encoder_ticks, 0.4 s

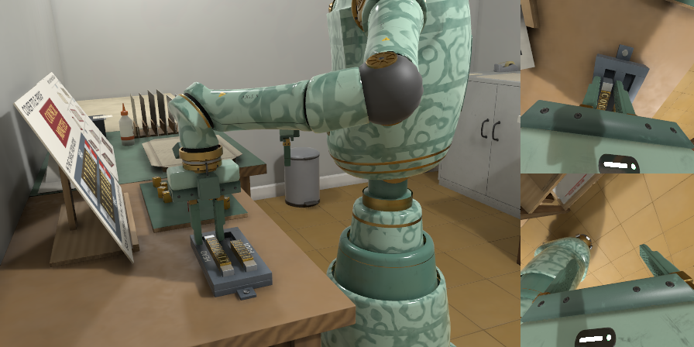R joints -28 53 6 112 74 -89 41, 250 -442 745, 0 1 -100, -1 -100 -1, 110. L joints 25 67 -31 104 99 -104 -12, 397 428 854, -1 1 -100, -94 -35 1, 26. Torso joints 338. Base. Camera 271 1151 1181, 5 -95 -29, -100 -3 -5
1732,2651,2119,3327,2895,1041,2513,110,2336,2814,1693,3237,3170,867,1916,26,338,0,0,2048

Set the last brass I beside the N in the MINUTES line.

1731,2651,2119,3327,2895,1041,2513,110,2347,2828,1693,3260,3190,852,1930,26,339,0,0,2048
